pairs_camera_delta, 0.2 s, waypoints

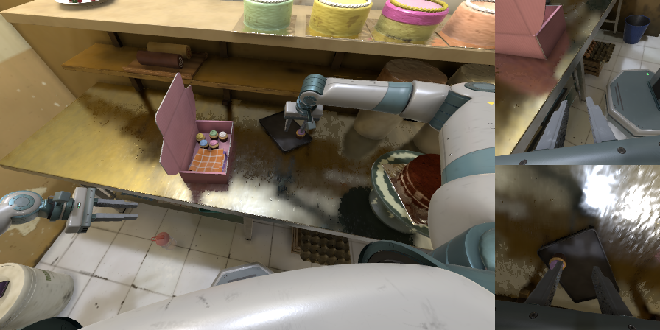R 205 -159 798, 3 25 97, -100 -7 5, 56. L -406 164 649, 67 22 71, 33 77 -55, 33. Base. Head -12 54. Camera 662, 0 -58 -81

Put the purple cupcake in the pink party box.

R: position x=+22 y=-2 z=+7 rotation rx=-0.1 ry=+2.1 rz=+2.8 | base forward=+0 left=+0 turn_left=+0.0
